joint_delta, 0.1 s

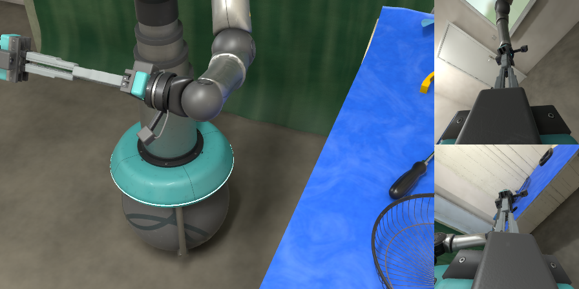R joints 88 39 -122 90 33 49 104, 420 41 208, 0 100 0, 49 0 -87, 6. L joints 24 14 6 86 104 -97 -116, 419 65 208, 0 -100 0, -67 0 -74, 6. Torso joints 189. Camera 1119 605 823, -68 -28 -68, -36 93 -2

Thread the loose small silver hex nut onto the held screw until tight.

R520487466497534516653494 L501491511502489490327494
